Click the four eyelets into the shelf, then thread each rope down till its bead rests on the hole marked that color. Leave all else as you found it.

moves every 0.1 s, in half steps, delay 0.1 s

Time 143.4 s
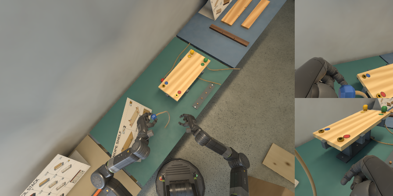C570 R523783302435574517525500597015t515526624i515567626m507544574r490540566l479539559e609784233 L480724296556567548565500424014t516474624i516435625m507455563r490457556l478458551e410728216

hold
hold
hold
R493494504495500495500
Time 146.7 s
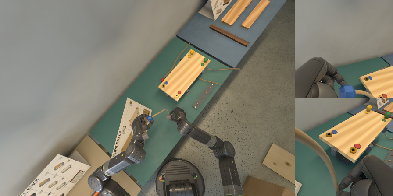C570 R507766309454588508536510593000t515539625i517554626m507544574r490540566l479539559e583762250 L475713291555569547565500424013t517474624i515435625m507455562r490457556l478458551e409724214

R513390505509518492500i505474487m500500497r500500497l501501497e506376519 L477448470497500503500
R516392507507520492500m500500497r500500497l501501498e500376510 L482454473497500505500t500474491
R521394510507520494500m500500497r500500497l501501498e492392502 L490460480497500505500
R524396515509520494500t505523490i504476489m500500497r500500497l500500498e489400496 L501466487497500505500
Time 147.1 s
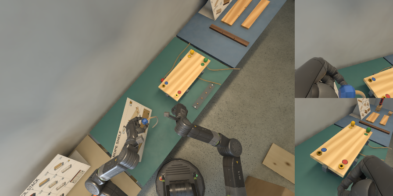C570 R510745311460590519548503588000t512543624i517550625m507544570r490540562l479540555e583739253 L469704285553571546565500424013t516474624i515435625m507455562r490457556l478458551e408719211

R536406525509520492500m500500497r500500497l500500498e492414490 L521476504
R551420538509522492500t505520492i504480491m500500497l500500498e492434490 L539496520497500503500e533484528
R564440550509520492500t503503500i500499500m500500497r500501498l500501498 L557512537497500503500
R569458557509518494500t502501499i500501500m500500501r500502501l500500501 L571526546499500504500
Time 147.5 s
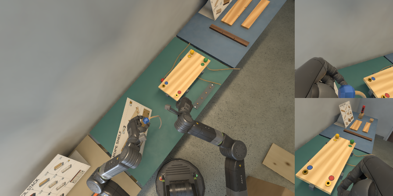C570 R520725320470590530562494579000t513541625i517550625m507544566r490540559l479541553e581719251 L475701288551574544565500424013t515474624i515435625m507455562r490457556l478458551e414713215

R564488550507514494500t502503499i501499500m500500504r500501503l500499503 L567544545497500505500
R552496540505510497500t501504498i501496499 L555538539
R542500532503508497500t501505498i501495498m500500502 L546532531
R539500530503508497500 L545534529500500500500
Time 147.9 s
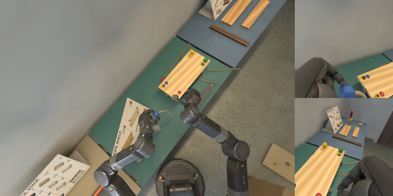C570 R531724329475590535568490573000t514541624i518552626m507544569r490541561l478540555e583719251 L487710297550576542565500424013t515474624i515435625m507455562r490457556l478458551e421715223

R540500532503508497500m500500499r500500499 L548534533498500502500
R542502532503506497500 L552534534
R534502525503506497500l501501499 L543526530
R524502515 L529516518
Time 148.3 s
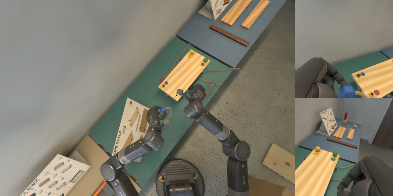C570 R538725336478590538570488570000t514542624i518552626m507544568r490541561l478540555e584719251 L496716304549577541565500424013t515474624i515435625m507455562r490457556l478458551e427716228

R510498506t501504499i500496499 L513504505
hold
R499496496
hold
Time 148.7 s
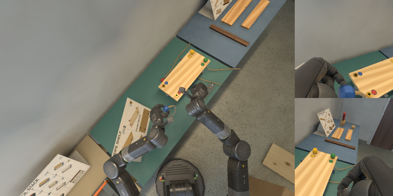C570 R540725337479590539571487569000t514542624i517552626m507544568r490541561l479540555e584719251 L498718305549576542565500424013t515474624i515435625m507455562r490457556l478458551e430717230

Ri501496499
hold
Rt501504498
L500498498
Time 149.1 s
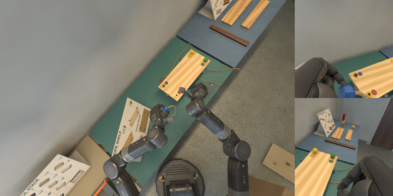C570 R540725337479590539571487569000t514542624i518552626m507544568r490541561l479540555e584719251 L498718306549576542565500424013t515474624i515435625m507455562r490457556l478458551e430717230

Lt503474491
Rt501504499
Ri500497499
Rt501504499
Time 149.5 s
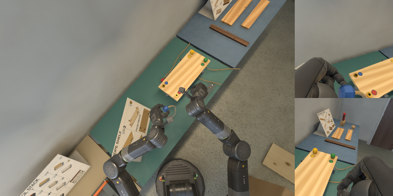C570 R540725337479590539571487569000t514541624i518552626m507544568r490541561l479540555e584719251 L498718306549576542565500424013t515474624i515435625m507455562r490457556l478458551e430717230

hold
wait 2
B502498503
B509492515
B520483533
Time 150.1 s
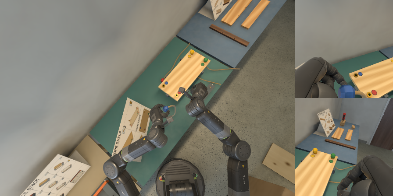C570 R540725337479590539571487569000t514541624i518552626m507544568r490541561l479540555e584719252 L498718306549576542565500424013t515474624i515435625m507455562r490457556l478458551e430717230

B531474549
B539468561
B542465567
Ri501497499 B543464568
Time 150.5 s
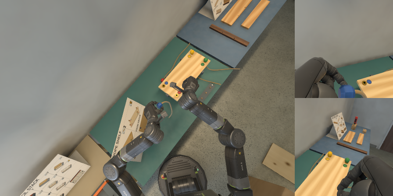C570 R523725352473590535560487579000t514541624i518552626m507544568r490541561l479540555e579719278 L486717315542576549576500435013t515474624i515435625m507455562r490457556l478458551e431717230

Rt501503499 L495496495500500500500 B539467563
B533473553
B523481537
Rt501503498 L497494486 B512490520
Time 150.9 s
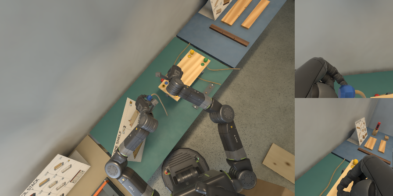C570 R504726366468590530547487588000t514541624i519552626m507544568r490541561l479540555e572719297 L473718323534577554585500447013t515474624i515435625m507455562r490457556l478458551e432717229

hold
hold
hold
hold
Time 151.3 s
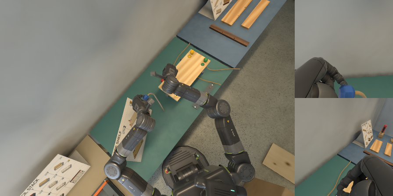C570 R498724367467590530543486589000t514541623i519552626m507544568r490541561l479540555e570719302 L470717323532576556587500450013t515474624i515435625m507455562r490457556l478458551e431717229

hold
hold
hold
hold
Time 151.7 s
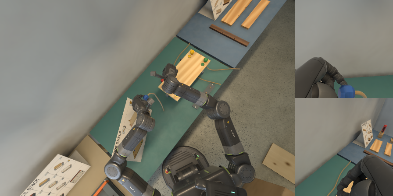C570 R498725368467590529543487589000t514541623i519552626m507544568r490541561l479540555e569719301 L470718324532577556587500450013t515474624i515435625m507455562r490457556l478458551e432717229

hold
L502498498
hold
R500500500
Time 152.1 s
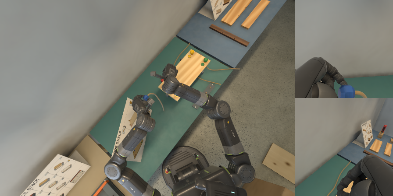C570 R498725367467590529543487589000t514541623i519552626m507544568r490541561l479540555e569719301 L470717323532577556587500450013t515474624i515435625m507455562r490457556l478458551e432717229

hold
hold
hold
hold
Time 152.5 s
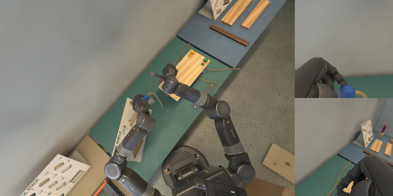C570 R498725367467590529543487589000t514541623i519552626m507544568r490541561l479540555e569719301 L470718324532577556587500450013t515474624i515435625m507455562r490457556l478458551e432717229

hold
hold
hold
L502498498
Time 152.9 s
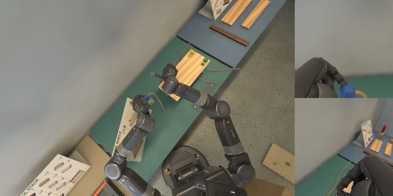C570 R498725367467590529543487589000t514541623i519552626m507544568r490541561l479540555e569719301 L470718323532577556587500450013t515474624i515435625m507455562r490457556l478458551e432717229

R504504499501500496500 L504504499
R504514501504500491500 L504514501
R505524503507500486500 L507524503
R505528503507500484500t501504500 L507528505
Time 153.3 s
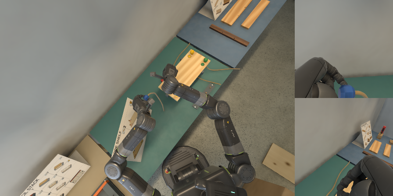C570 R499727368471591531543483589000t514541623i519552626m507544568r490541561l479540555e569720302 L470720324532577556587500450013t515474624i515435625m507455562r490457556l478458551e432719230

R507530503509500484500 L510530506
R507530503509500484500t501504499 L509530504
R507524503507500486500 L509524502
R504514501504500489500 L504514501
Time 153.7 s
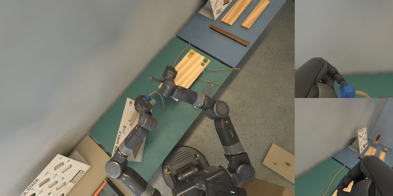C570 R500733369480591536541475588000t514541624i519552626m507544568r490541561l479540555e569723302 L471726325532577556587500450013t515474624i515435625m507455562r490457556l478458551e431722231

R502506500 L504506501
hold
L502498498
hold
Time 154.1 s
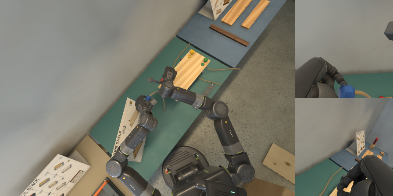C570 R500735370485592537539471587000t514541623i519552626m507544568r490541561l479540555e568724302 L472728326532577556587500450013t515474624i515435625m507455562r490457556l478458551e432723231

hold
R494500471 L496500470
R488502445 L488504445
R484504428 L482504428e464506455
R485504432 L483504432e465502452
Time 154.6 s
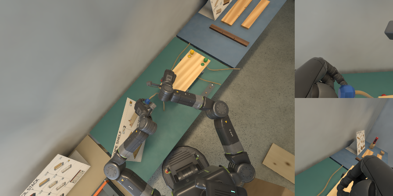C570 R499736363484591537539471587000t514541623i519552626m507544568r490541561l479540555e569724302 L470729319532577556587500450013t515474624i515435625m507455562r490457556l478458551e428724227

R491504457 L491502457e479500470
Le494502491
hold
L504498501
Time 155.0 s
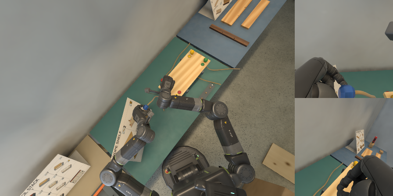C570 R497737356485592537539471587000t514541623i519552626m507544568r490541561l479540555e569725302 L468730312532577556587500450013t515474624i515435625m507455562r490457556l478458551e424724221

hold
hold
R501496494
R501496494 L501496496
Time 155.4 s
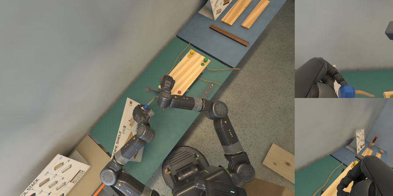C570 R497737356485592537539471587000t514541623i519552626m507544568r490541561l479540555e569725302 L468729312532577556587500450013t515474624i515435625m507455562r490457556l478458551e424724221

hold
hold
hold
hold
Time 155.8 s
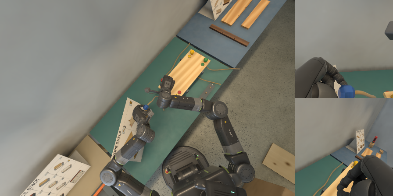C570 R496737356485592537539471587000t514541623i519552626m507544568r490541561l479540555e568725302 L468729312532577556587500450013t515474624i515435625m507455562r490457556l478458551e424724221

R498506480e500500500 L498506480
R494516460e496504501 L492516461
R489520449e498508500 L487520450
R490520453 L488520453
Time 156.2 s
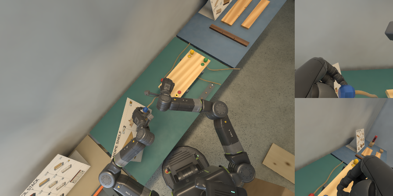C570 R495739351484591537539471587000t514541623i519552626m507544568r490541561l479540555e568725302 L467732307532577556587500450013t515474624i515435625m507455562r490457556l478458551e422725218

R493512469 L494512471
hold
L506498499
hold
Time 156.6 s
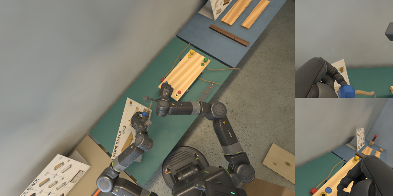C570 R494741346485591537539471587000t514541623i519552626m507544568r490541561l479540555e568727302 L465734302532576556587500450013t515474624i515435625m507455562r490457556l478458551e419727213

hold
hold
hold
R502498500 L502498500
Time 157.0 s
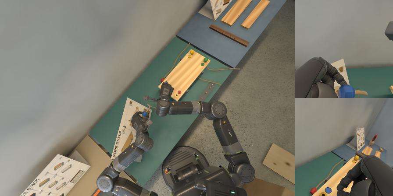C570 R494741346485592537539471587000t514541623i519552626m507544568r490541561l479540555e568727302 L466734302532577556587500450013t515474624i515435625m507455562r490457556l478458551e419727213

L502498502
hold
R504498499
hold
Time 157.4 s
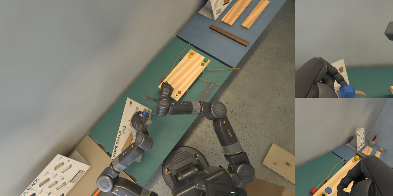C570 R494741346485592537539471587000t514541623i519552626m507544568r490541561l479540555e568727302 L465734302532577556587500450013t515474624i515435625m507455562r490457556l478458551e419727213

Rt500503499
hold
Ri500498499
hold
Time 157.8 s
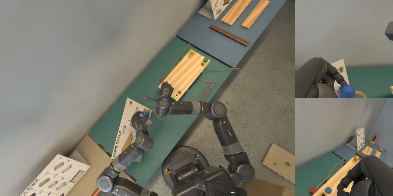C570 R494741346485592537539471587000t514541623i519552626m507544568r490541561l479540555e568727302 L466734302532577556587500450013t515474624i515435625m507455562r490457556l478458551e419727213

hold
hold
Ri500497499
hold
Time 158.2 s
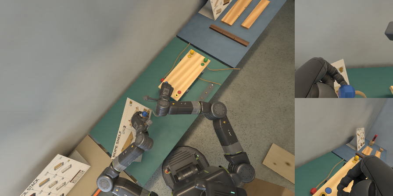C570 R494741346485592537539471587000t514541623i519552626m507544568r490541561l479540555e568727302 L465734302532577556587500450013t515474624i515435625m507455562r490457556l478458551e419727213

hold
hold
hold
Rt501503499
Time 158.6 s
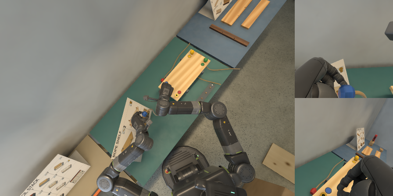C570 R494741346485592537539471587000t514541623i519552626m507544568r490541561l479540555e568727302 L465734302532577556587500450013t515474624i515435625m507455562r490457556l478458551e419727213

hold
hold
hold
hold
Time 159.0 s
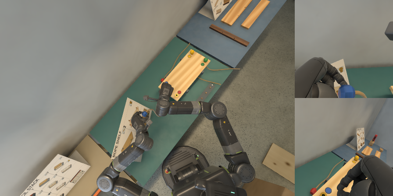C570 R494741346485592537539471587000t514541623i519552626m507544568r490541561l479540555e568727302 L465734302532577556587500450013t515474624i515435625m507455562r490457556l478458551e419727213

hold
hold
hold
hold
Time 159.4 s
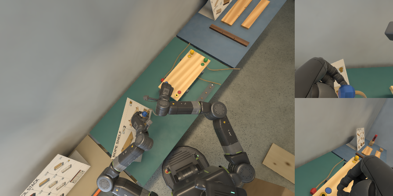C570 R494741346485592537539471587000t514541623i519552626m507544568r490541561l479540555e568727302 L465734302532577556587500450013t515474624i515435625m507455562r490457556l478458551e419727213

hold
hold
hold
hold
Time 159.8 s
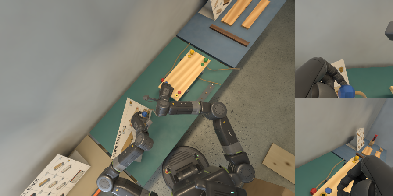C570 R494741346485592537539471587000t514541623i519552626m507544568r490541561l479540555e568727302 L465734302532577556587500450013t515474624i515435625m507455562r490457556l478458551e419727213

R524494507 L524494507
R545490517 L545492517
R560490524 L560490522
R558492522 L556490521
